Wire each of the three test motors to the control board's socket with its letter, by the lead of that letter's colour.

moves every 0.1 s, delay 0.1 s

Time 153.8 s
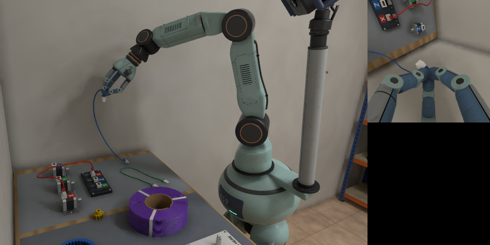C517 R428557514439577481421443524000t500492647i507502648m494503648e546487497

R476519469502471504500i485493491m515492491
R476521472503468504500t500511494i484492490m516491490
R476523476505468505500t500512494i483492489m517491489
R476525480506469505500t500513493i481491488m518490488
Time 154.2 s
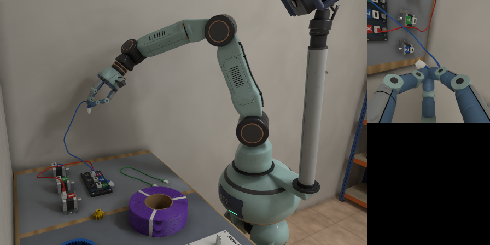C517 R419564501445574462421439495000t500492647i507502648m495503648e531493501

R476527484506472506500t500514492i480491487m519490487
R476529488505477506500t500514492i480490486m520489486
R475531493504483506500t500515491i479489485m521489485
R474534496503489506500t500516491i478489484m522488484
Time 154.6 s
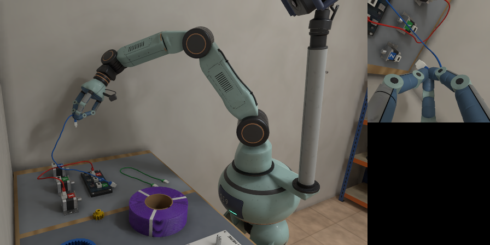C517 R408577492461575446439436454000t500493647i506502647m495502648e513505506

R475536499503496505500t500517490i477488483m522488483
R474538503502503504500i476488482m523487482
R475537505501508503500t500518489i475487481m524486481
R477535507501511502500t500519488i474487480m525486480
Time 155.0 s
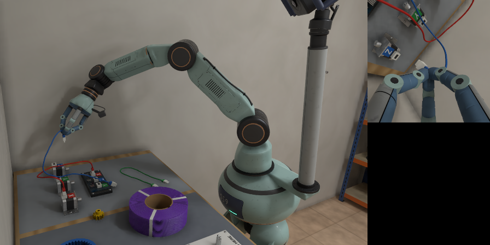C517 R397593492461575446447434446000t500493647i506502647m495502647e502516508

R480531507501512501500i473486479m526486479
R484527507500512501500t500520487i473486478m527485478
R488518505500510501500t500521487i472485477m528485477
R493512504500507500500t500521486i471485476m529484476
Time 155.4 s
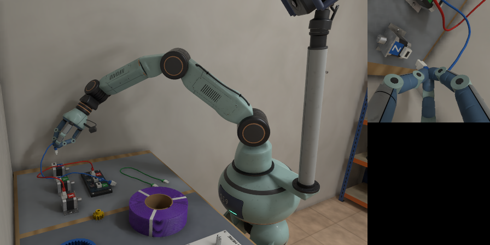C517 R388606495452574454441433455000t500493646i506502647m495502647e496524508

R497505502500504500500t500522486i470484475m529484475
Rt500523485i469484474m530483474
Ri469484473m530483473
Rt500524484i467483471m531483472
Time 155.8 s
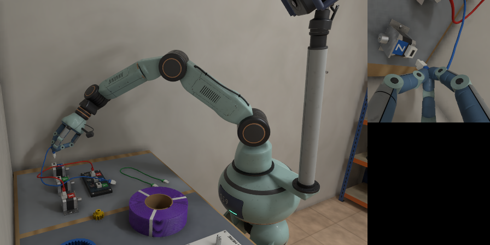C517 R386610496449574457438433459000t500493646i507502648m495502647e495525507

Rt500524483i466483470m531482471
Rt500525483i466482469m532482470
Rt500525482i465482468m533481469
Ri465482467m533481468
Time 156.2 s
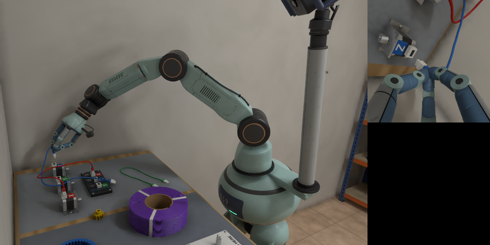C517 R386610496448574457438433459000t500494646i507502648m495502647e495525507

Rt500525483i466483469m532482470
Rt500523485i468484472m530483473
Rt500521486i469485474m529484475
Rt500518489i474487480m524486481
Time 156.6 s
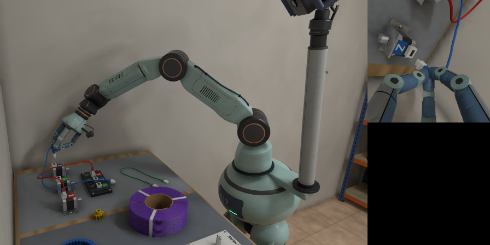C517 R386610496448574457438433459000t500494646i507502648m495502647e495525507

Rt500514492i478490485m520489486
Rt500510495i484493490m514492491
Rt500509495i484493490
Rt500509496i485493491m513492492
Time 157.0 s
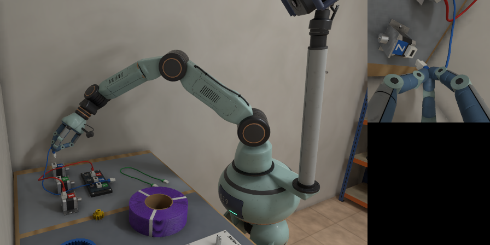C517 R386610496448574457438433459000t500493646i507502648m495503647e495525507

hold
Rt500509495m512492492
Rt500508496i486494492m511493493
Rt500507496i487495493m510494494
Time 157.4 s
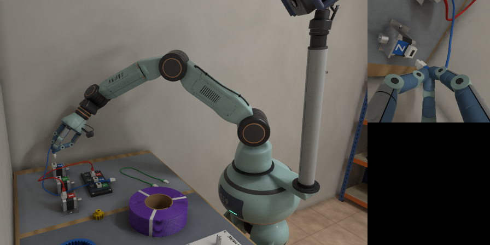C517 R386610496448574457438433459000t500493647i507502648m495503647e495525507

Rt500506497i488495494
Ri488495493
Rm509494494
Rt500507496i487494492m511493493
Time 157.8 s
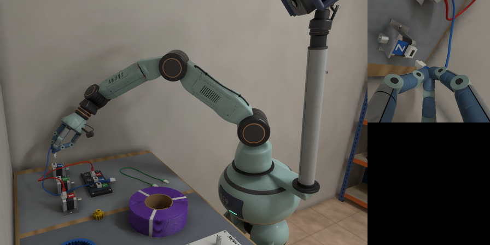C517 R386610496448574457438433459000t500493647i507502649m495503648e495525507

Rt500508496i486494492m512493493
Rt500509495i485493491m513492492
Rt500510495i484493490m514491491
Rt500511494i483492489m515491490
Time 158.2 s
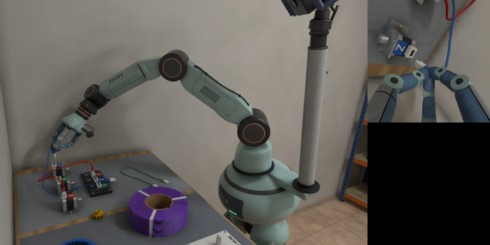C517 R386610496448574457438433459000t500493647i507502648m495503648e495525507

Rt500512494i482491489m516490489
Rt500512493i481491487m517490488
Rt500513493i480490487m518489487
Rt500514492i479490486m519489486
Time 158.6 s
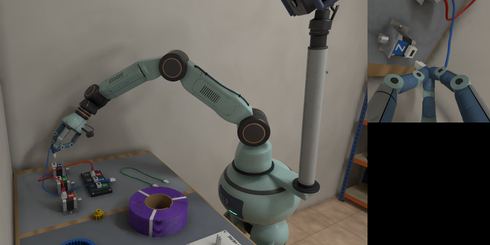C517 R386610496448574457438433459000t500493647i507502648m495503648e495525507

Ri478489485m520488486
R500501499499502500500t500515491i477489484m521487484
R501504498497508501500t500516491i476488483m522487484
R502506497495512502500t500517490i475488482m523486482
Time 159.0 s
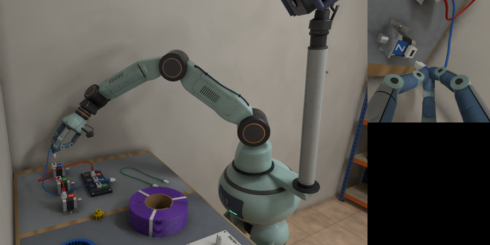C517 R386610496448574458437433460000t500493646i506502648m495503648e495525507

R502506497494514502500i475487481
R502506498495514501500t500514492i479490485m520488486
R502505499495514501500t500510495i484493490m514491491
R502505499495514502500t500506497i489496494m509494494
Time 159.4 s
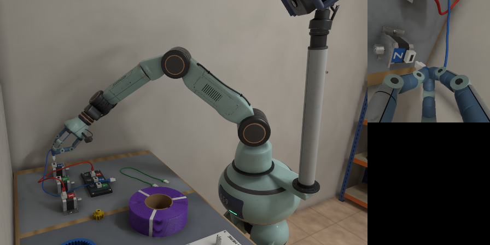C517 R386612495440570462433430476000t500493646i506502648m495503647e497522505

R501506499495513502500
R501506499496511501500i489495494m510494494
Rt500507496i487494492m511493493
Rt500508496i486493492m512492492
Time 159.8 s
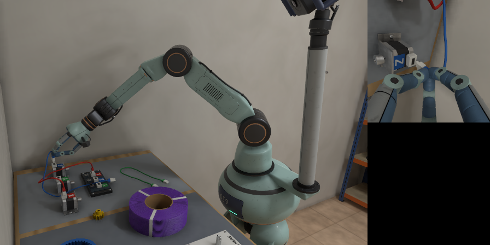C517 R387615495431566471432427496000t500493647i507502648m495504648e499520502

Rt500509495i485493491m513491491
Rt500510495i484492490m514491491
Rt500511494i483492489m515490490
Rt500512494i482491488m517490489
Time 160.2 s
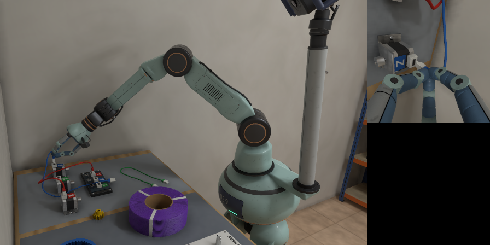C517 R387615495431566472432427497000t500493647i507502648m495503648e499520502

R500501500500502500500t500510494i484492489m515491490
R500501499499505499500t500506497i489495494m509494494
R500501498499508498500
R501501499500509498500
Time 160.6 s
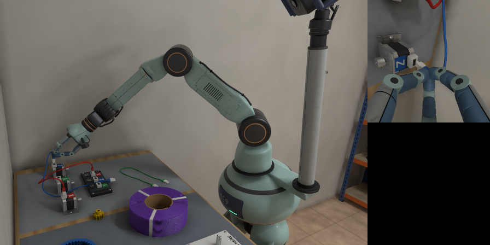C517 R387615495430566474431427500000t500493646i507502648m495503648e499520501

R501501499500508498500t500507496i488494492m511493493
Rt500508496i486494492m512492493
Rt500509495i485493491m513492491
Rt500510495i484493490m514491491
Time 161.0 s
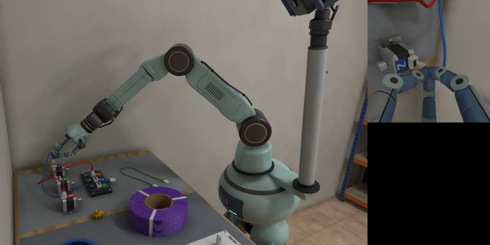C517 R387615494429568481430429507000t500493647i507502648m495503648e500519499

Rt500511495i483492490m515491490
Rt500512494i482491488m516490489
R500500500501501500500t500512493i481491487m517489488
R500500499502505499500t500513492i480490486m518489487
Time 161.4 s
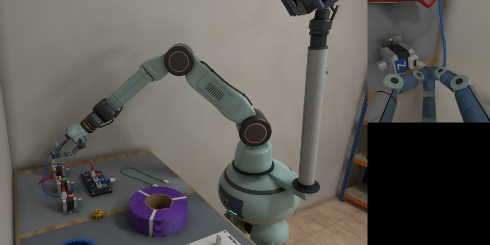C517 R387615494429568481430429507000t500493647i507502648m495503648e500519499

R501500497502508499500t500510495i484492490m514491491
R501499497502509500500t500506497i489495494m509494494
R500499498502508500500
Rm510494494
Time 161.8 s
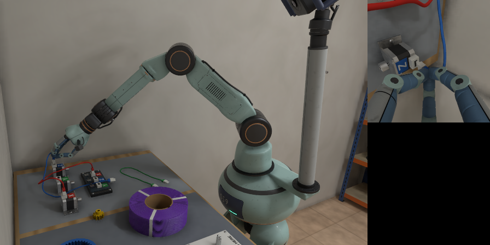C517 R387615494428569490430429512000t500493647i507502648m495503648e501518496

Rt500508496i487494492m511493493
R500500500500501500500i486494492m512492492
Rt500509495i485493491m513491491
Rt500510495i484492490m514491491
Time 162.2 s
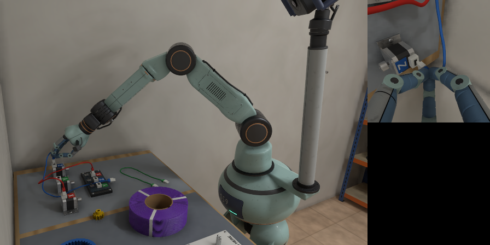C517 R387615494428569493431429514000t500493647i507502648m495504648e501518495

Rt500511494i483492489m515490490
Rt500512494i482491488m516490489
R500500500500500499500t500512493i481490487m517489488
R500500500498500497500t500513493i480490487m518489487
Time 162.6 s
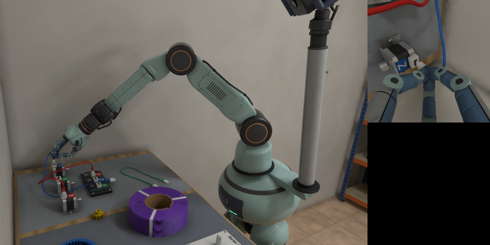C517 R387615494428569494431429514000t500493647i507502648m495504648e501518495

R500501501498500496500t500510495i484492490m514491491
R500503502t500506497i489495494m509494494
R500504501
R501505500i488495493m510493494
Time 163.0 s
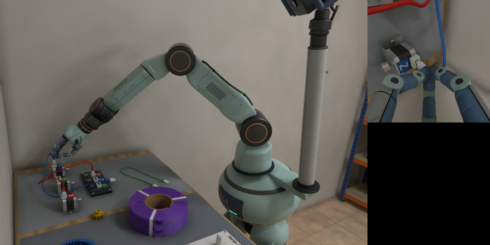C517 R387616494431572492428432515000t500493647i507502648m495504648e500518496

R501506500t500507496i487494492m511492493
Rt500508496i486493491m512491492
R500504499t500509495i485492490m513490491
Rt500510495i484491490m515490490
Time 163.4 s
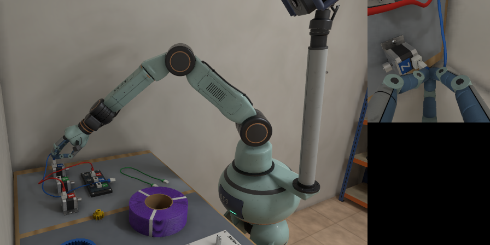C517 R387617494430571493428432515000t500494646i507503648m495505648e500519496

Ri483490488m516489489
Rt500511494i482490488m517488488
R501506498t500512493i480489487
R502508498i479489486m519487487
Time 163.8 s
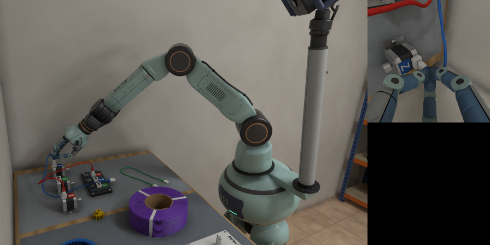C517 R387617494430571493428432515000t500494646i507503648m496505648e500519496

R502510498t500513492i478488485m520486485
R501511499t500513492i477487484
R500512499t500514492i477487483m521484484
R500511499t500514492i475486482m521483483
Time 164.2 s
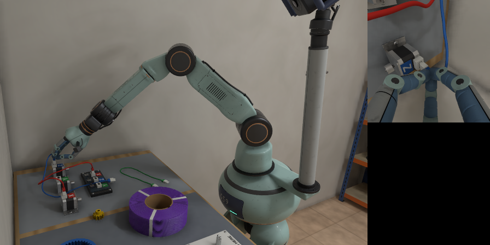C517 R388617494430571493429432515000t500495645i507503648m497507647e500519495

Rt500513492i477487483m519483484
R501510499t500508495i482490488m514485489
Rt500504498i487493493m508488494
Rt500503499i488494494m506489495
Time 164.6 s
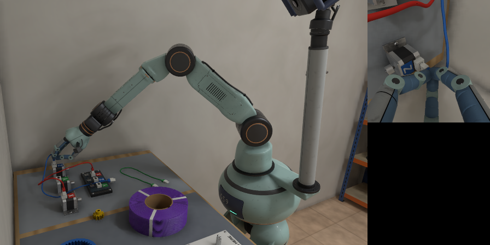C517 R388618494430571493429431515000t500496645i507504648m498508647e500519495

Rm506489495
Rt500504498
Rm506488495
hold
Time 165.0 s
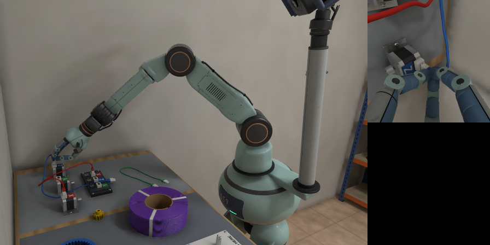C517 R388618494430571492429431515000t500495646i508504649m499509647e500519495

hold
hold
hold
hold
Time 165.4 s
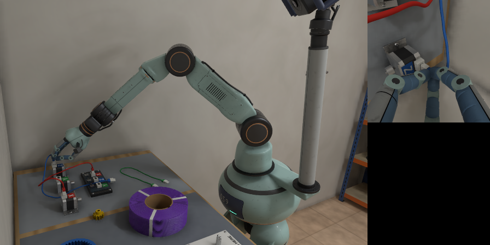C517 R388618494430571492429431515000t500495646i508504649m499510647e500519495

R501511502
R502512503
hold
R501512502
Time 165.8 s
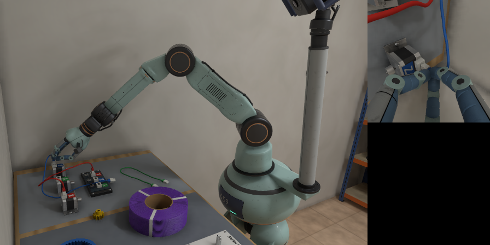C517 R388618494430571492429431515000t500495646i508505649m499510647e500519496

Ri487493493
hold
hold
R500504500
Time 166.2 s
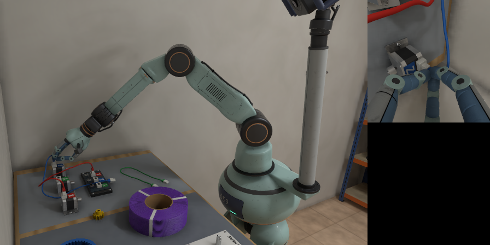C517 R389619494430571492429431515000t500495646i508504649m499510647e499519496

R500499500
R500498500
hold
Rt500506497i486495492m508490494
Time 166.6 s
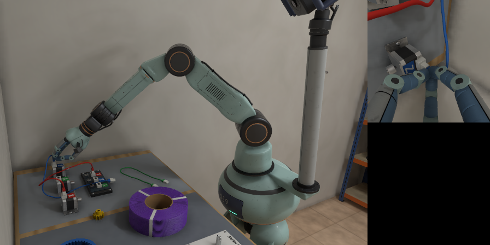C517 R388618494431572492428432515000t500494646i508502649m497506647e500519496

Rt500507496i485494491m509490493
Rt500508496i484494491m511489492
Rt500509495i483493490m512489491
hold
Rt500504497i489497493m506493494
R500501500t500494499i500503496m495499498
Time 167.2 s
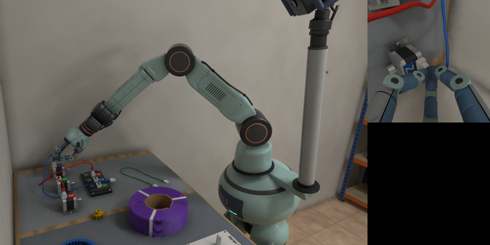C517 R389618494431572492428432515000t500494646i508501649m498506647e500519496

Rt500488500i507508498m487504499
Rt500488501i508508499m487504500
Rm490504501
Rm494502501
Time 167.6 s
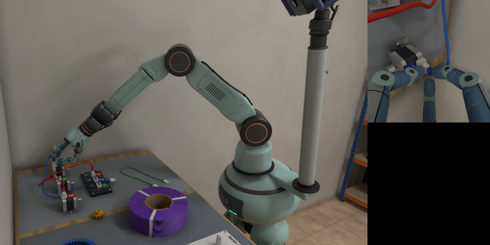C517 R389619494431572492428432515013t500484646i512507646m489508646e500519496

R502498500
R504496500
R507492501
R511488501
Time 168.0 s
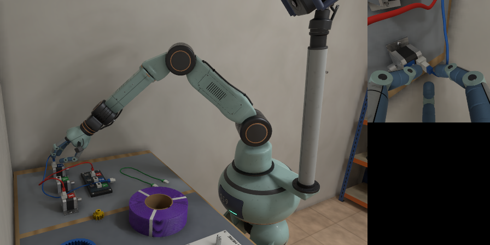C517 R390617494431572492428432515022t500481647i516509647m483510647e501518496

R514483502
R515479502
R513478501
R510480501
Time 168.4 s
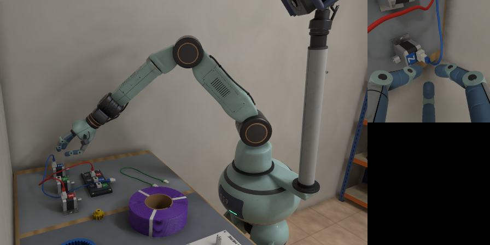C517 R395609495431572492428432515022t500481647i516509647m483510647e506511496

R505490501
hold
R500500500
hold
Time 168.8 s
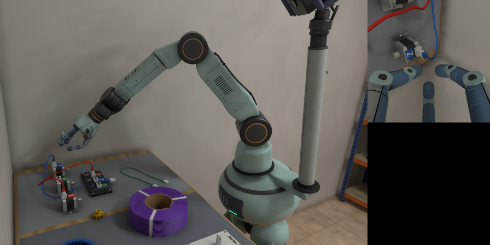C517 R397605495431572492428432515022t500481647i516509647m483510647e510508495

hold
R502487499499497501500
R506474498498493501500
R517467496497489498500
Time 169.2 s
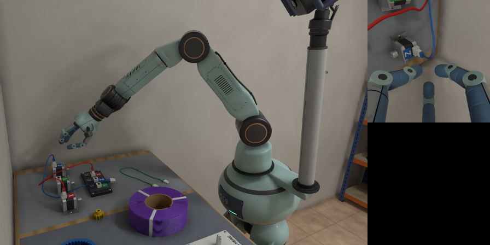C517 R398601495430571490428432514022t500481647i516509647m483510647e511507496

R527469492496485493500
R534482489497483488500
R537496487499482483500
R535505487502483480500
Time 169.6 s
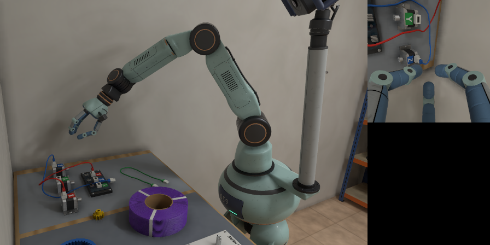C517 R410591490444578472419441500023t500481647i516509647m483510647e520500498

R533509487505484478500
R528513488507486478500
R524516490509487478500
R519520492511488478500
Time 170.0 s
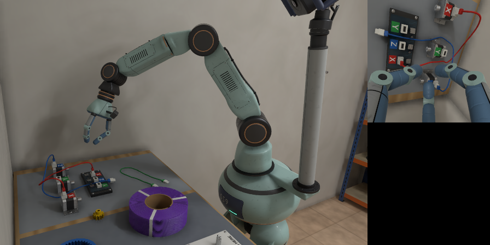C517 R424596485477592470408469477023t500481647i516509647m483510647e519501497

R516524493513489479500
R512528494515491480500
R509531495517492481500
R507534496518493483500
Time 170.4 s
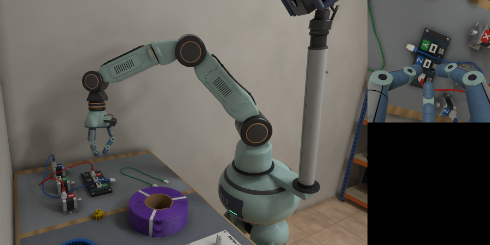C517 R431605483507599485408500461023t500481647i516509647m483510647e508510493

R506536497518494484500
R504533498515496487500
R503526499511497491500
R502515499506499496500
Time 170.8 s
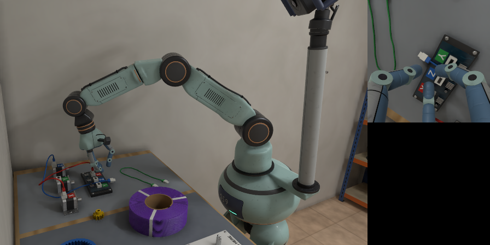C517 R435621482531594513416534458023t500481647i516509647m483510647e496526486

R501505499502500499500
hold
hold
R502510502500500499500t500504500i497498500m503498500
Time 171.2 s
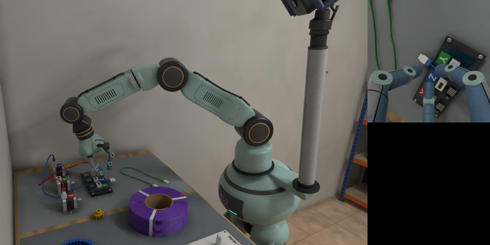C517 R435623482533593517417537459023t500481647i516509647m483510647e493530485

R505518504t500507497i491495496m509495496
R505520504501499499500t500503500i497498500m503498500
R504517503t500508496i489494494m510494494
R503512501t500498501i502501501m498501501
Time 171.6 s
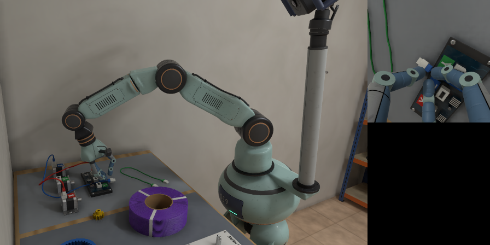C517 R437629484535592517418539458011t500486645i511506645m489506645e492532485

R502507501t500506497i492496496m508496496
Rt500496502i506503503m495503503
R500501500
hold
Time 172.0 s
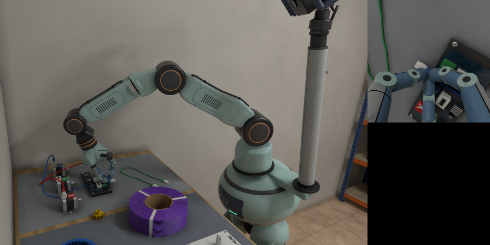C517 R438633484535592518418539458006t500488645i509505644m491505644e492533485

hold
Rm498501502
Ri502502502m498501502
R500501500m498502502
